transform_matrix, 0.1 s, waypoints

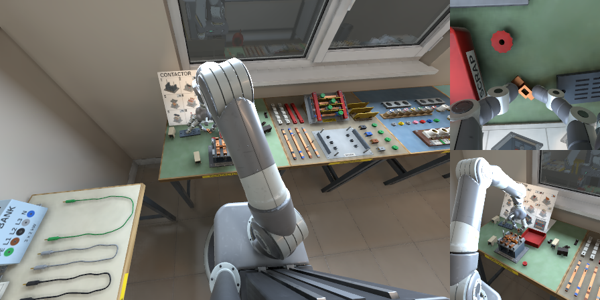R 630 216 24, 0 2 -100, 3 100 2, 19, tips 0 -22 175, 30 119 161, 0 20 178, -30 120 161. Base. Head -3 56. Camera 11 153 702, 56 -3 -83, -6 -100 0
matrix: -0.999 0.034 -0.001 0.630 0.034 0.999 0.016 0.216 0.001 0.016 -1.000 0.024; gripper: 0.019; thumb: 0.000 -0.022 0.175; index: 0.030 0.119 0.161; middle: 0.000 0.020 0.178; ring: -0.030 0.120 0.161
base: 0.000 0.000 0.000
head: -0.060 0.974

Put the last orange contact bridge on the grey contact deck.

matrix: -1.000 0.028 0.002 0.630 0.028 0.999 0.016 0.216 -0.001 0.016 -1.000 0.033; gripper: 0.004; thumb: 0.000 -0.015 0.173; index: 0.030 0.110 0.169; middle: 0.000 0.009 0.174; ring: -0.030 0.110 0.169
base: -0.001 0.000 0.000
head: -0.057 0.965
